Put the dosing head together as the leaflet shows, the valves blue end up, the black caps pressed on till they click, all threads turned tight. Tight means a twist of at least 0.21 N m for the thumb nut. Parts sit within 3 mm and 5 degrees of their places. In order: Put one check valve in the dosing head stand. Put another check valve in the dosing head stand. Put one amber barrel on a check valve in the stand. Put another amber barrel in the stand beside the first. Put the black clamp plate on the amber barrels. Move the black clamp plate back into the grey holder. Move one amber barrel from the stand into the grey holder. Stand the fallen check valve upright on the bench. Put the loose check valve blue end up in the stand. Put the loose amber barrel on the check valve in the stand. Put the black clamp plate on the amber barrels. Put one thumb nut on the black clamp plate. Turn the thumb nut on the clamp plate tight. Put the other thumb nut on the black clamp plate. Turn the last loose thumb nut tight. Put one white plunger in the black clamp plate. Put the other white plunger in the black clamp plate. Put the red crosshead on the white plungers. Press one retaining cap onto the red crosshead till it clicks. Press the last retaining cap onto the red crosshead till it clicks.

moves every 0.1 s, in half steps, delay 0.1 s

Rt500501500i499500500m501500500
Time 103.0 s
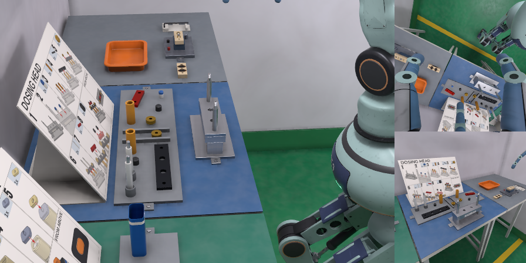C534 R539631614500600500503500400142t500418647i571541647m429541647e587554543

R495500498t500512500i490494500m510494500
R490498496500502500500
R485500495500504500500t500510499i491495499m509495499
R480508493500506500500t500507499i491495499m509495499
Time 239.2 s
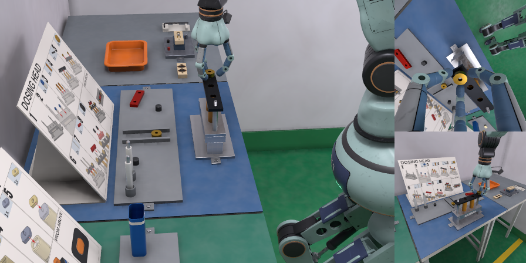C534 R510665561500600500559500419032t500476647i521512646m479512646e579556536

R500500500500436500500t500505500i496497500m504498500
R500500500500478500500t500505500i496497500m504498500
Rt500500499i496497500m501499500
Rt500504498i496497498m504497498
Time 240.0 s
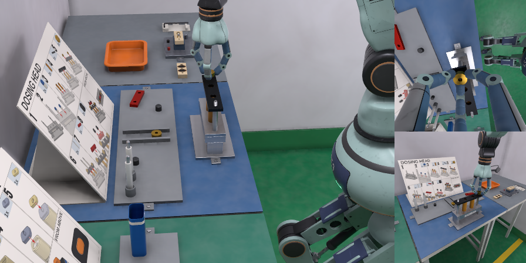C534 R510665562500600500570500428022t500481647i516509646m484510646e579556536

R500500500500610500500
R500500500500610500500
R500500500500612500500
R500500500500610500500
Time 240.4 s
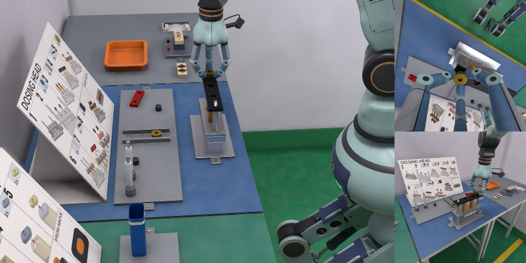C534 R510665562500600500493500400022t500481646i516509646m484511646e579556536

R500500500500610500500
R500500500500612500500
R500500500498610501500
R500500500498608501500
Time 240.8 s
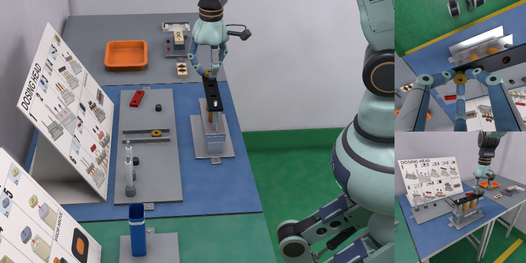C534 R510665561500600500420500439022t500481646i516509646m484511646e579556536

R500500500499608498500i486494493m511491493
R500500500499610498500
R500500500500610500500
R501500502500610500500
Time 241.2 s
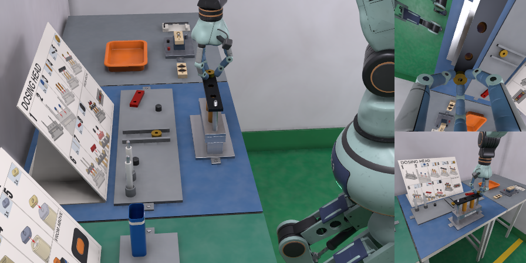C534 R510665561501600500402501518022t500481646i516510646m484510646e579556536

R501500502500610500500
R500500500500612500500
R500500500500610500500
R501500502500610500500
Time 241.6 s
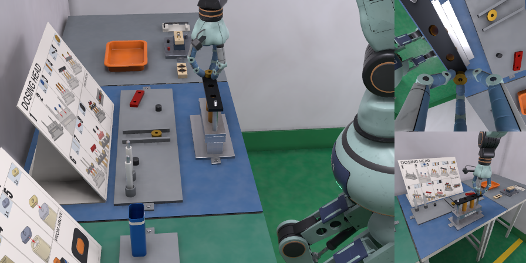C534 R510665561500600500448500586022t500481646i516510646m484510646e579556536

R501500502500610500500
R500500500500610500500
R500500500500610500500
R502500499500612500500
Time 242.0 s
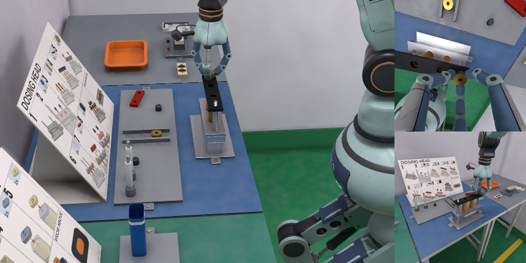C534 R509665561500600500530500596022t500481646i516510646m483510646e579556536

R502500499500612500500
R500500500500612500500
R500500500500612500500
R502500499500610500500
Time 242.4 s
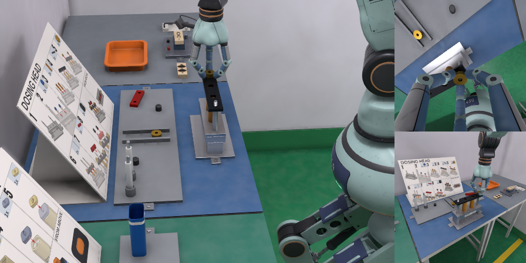C534 R510665562500600500591500541022t500481646i516510646m483510646e579556536

R502500499499602498500t500508497i490495495m508493496
R500498500499566498500t500503499i496498499m503498499
R500498500500522500500t500499500i501501500m499501500
Rt500497500i503502500m498502500
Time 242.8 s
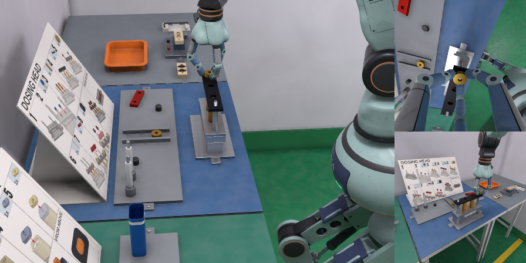C534 R510665562500600500598500483023t500480647i517510647m483510646e579556536

R500500500500500500500t500495500i504503500m496502500
Rt500494500i505503500m495502500
Rt500496500i503502500m497501500
Rt500499500
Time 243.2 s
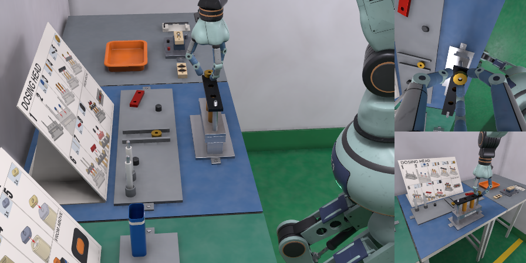C534 R510665562500600500598500482034t500474647i521513647m478513646e579556536

Ri501500500
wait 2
R500500500500454500500
R500500500500406500500
R500500500500392500500
R500500500500390500500
